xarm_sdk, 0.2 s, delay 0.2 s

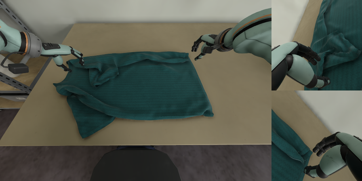R 606 -274 81, 17 0 -99, 99 0 17, 35, tips 12 15 105, 17 63 105, 3 64 105. L 522 246 87, 7 1 -100, -70 71 -4, 40, tips 12 -13 105, 18 -66 106, 4 -66 105. Base. Head 0 40. Camera 257 0 360, 49 0 -87, 0 -100 0
right.set_servo_cartesian([605.8, -273.6, 81.3, 170.2, 0.0, 90.0])
right.set_gripper_position(374)
right.move_thumb(12.3, 15.3, 104.6)
right.move_index(17.5, 63.3, 105.0)
right.move_middle(3.3, 63.5, 105.2)
left.set_servo_cartesian([522.3, 245.7, 87.4, -177.8, 3.1, -135.1])
left.set_gripper_position(422)
left.move_thumb(12.2, -12.9, 104.6)
left.move_index(18.1, -65.5, 105.5)
left.move_middle(3.6, -65.6, 105.4)
base.move(0.0, 0.0, 0.0)
head.move(0.0, 40.0)

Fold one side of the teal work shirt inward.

right.set_servo_cartesian([605.7, -273.8, 81.3, 170.2, 0.0, 90.0])
right.set_gripper_position(377)
right.move_thumb(12.5, 15.2, 104.6)
right.move_middle(3.4, 63.6, 105.3)
left.set_servo_cartesian([551.3, 264.1, 84.8, -178.7, 1.8, -120.9])
left.set_gripper_position(427)
left.move_thumb(11.9, -12.5, 104.2)
left.move_index(18.1, -65.6, 105.5)
left.move_middle(3.0, -66.1, 105.2)
